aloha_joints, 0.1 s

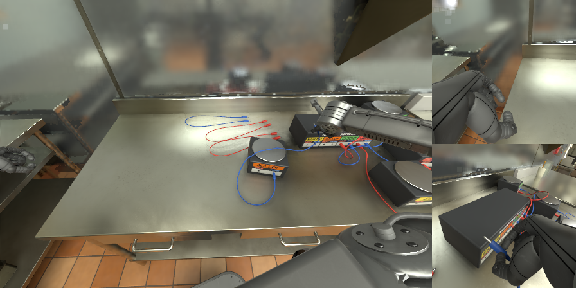R joints 38 98 -50 112 45 -74 133, 439 -573 155, 45 -4 -89, -8 -100 1, 1, tips 15 28 91, 16 47 92, 6 38 54, -9 36 48, -18 35 43. L joints 117 79 -121 103 86 -37 57, 562 358 209, 20 -50 -84, -94 -34 -2, 8, tips 15 -25 90, 15 -54 91, 5 -36 62, -8 -34 55, -18 -33 50. Torso joints 788. Base. Head -20 45. Camera 131 -31 560, 66 -24 -71, -34 -94 0
[2.046, 1.385, -2.106, 1.791, 1.497, -0.643, 0.991, 0.10, 0.015, -0.025, 0.090, 0.015, -0.054, 0.091, 0.005, -0.036, 0.062, -0.008, -0.034, 0.055, -0.018, -0.033, 0.050, 0.657, 1.709, -0.870, 1.954, 0.784, -1.283, 2.313, 0.02, 0.015, 0.028, 0.091, 0.016, 0.047, 0.092, 0.006, 0.038, 0.054, -0.009, 0.036, 0.048, -0.018, 0.035, 0.043, 0.788, 0.000, 0.000, 0.000, -0.349, 0.784]

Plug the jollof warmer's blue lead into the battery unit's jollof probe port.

[2.046, 1.389, -2.106, 1.792, 1.499, -0.642, 0.987, 0.10, 0.015, -0.024, 0.091, 0.015, -0.055, 0.091, 0.005, -0.037, 0.063, -0.008, -0.034, 0.055, -0.017, -0.033, 0.050, 0.657, 1.710, -0.869, 1.958, 0.783, -1.287, 2.315, 0.00, 0.015, 0.033, 0.089, 0.016, 0.043, 0.090, 0.006, 0.038, 0.054, -0.009, 0.036, 0.048, -0.018, 0.035, 0.043, 0.788, 0.002, -0.008, -0.042, -0.346, 0.784]
